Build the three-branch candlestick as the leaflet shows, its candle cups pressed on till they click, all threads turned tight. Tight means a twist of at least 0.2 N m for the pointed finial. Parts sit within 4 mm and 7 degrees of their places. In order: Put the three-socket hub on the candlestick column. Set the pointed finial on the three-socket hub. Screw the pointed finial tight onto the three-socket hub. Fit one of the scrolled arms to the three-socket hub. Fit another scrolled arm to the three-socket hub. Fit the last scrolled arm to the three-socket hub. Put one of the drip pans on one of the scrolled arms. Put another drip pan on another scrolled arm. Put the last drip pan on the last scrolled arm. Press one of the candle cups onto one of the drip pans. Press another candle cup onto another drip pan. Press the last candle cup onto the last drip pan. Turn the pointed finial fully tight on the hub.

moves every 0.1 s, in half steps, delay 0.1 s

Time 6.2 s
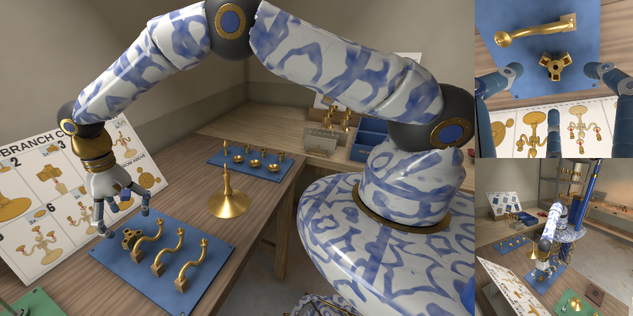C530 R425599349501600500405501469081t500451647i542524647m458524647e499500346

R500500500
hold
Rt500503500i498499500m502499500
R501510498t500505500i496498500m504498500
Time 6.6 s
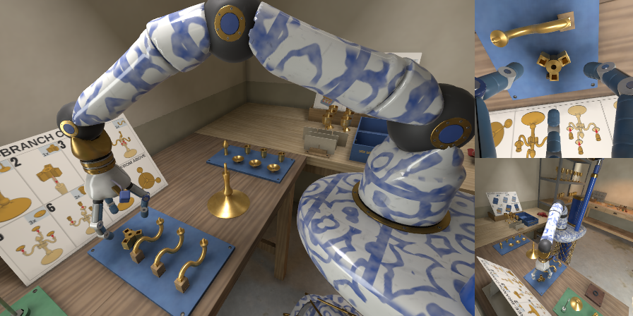C530 R425599349500600500405500469081t500451647i542524647m458524647e498501346

R505522496500498500500t500505500
R506534495500496500500t500505500i495498500m505498500
R506540492500494500500t500505500i495497500m505497500
R505544493t500505500i495497500
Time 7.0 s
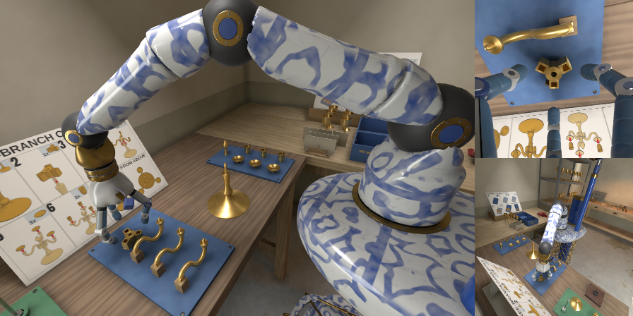C530 R426604348500600500405500468071t500457647i538522647m462522647e498502346

R502544497t500505500i495497500m505497500
R500534500t500505500i495497500m505497500
R500524500t500505500i495497500m505497500
R500510500t500505500i495497500m505497500
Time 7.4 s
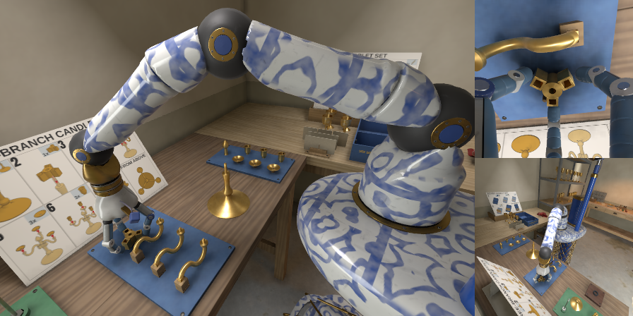C530 R426613348500600500406500466058t500463647i532519647m468519647e496507345

Rt500502500i495497500m505497500
R500500500t500499500i495497500m502499500
Ri495497499m501500499
Rt500509498i490494496m511493496
Rt500518495i480489491m522487491
Rt500525491i472484485m530483485
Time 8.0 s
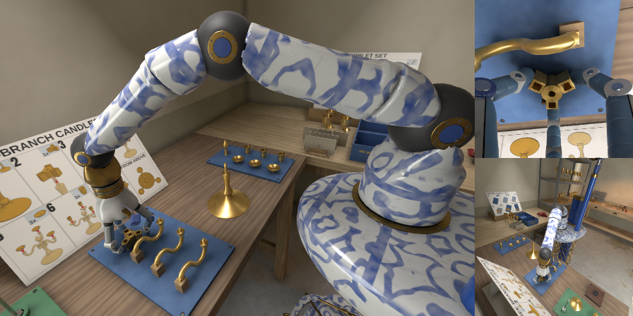C530 R426614347500600500406500466049t500466647i527515647m471516647e496508345

R502496501t500523491
R500490500m528484486
R500480500
R503470502500498500500
R516456511500496500500
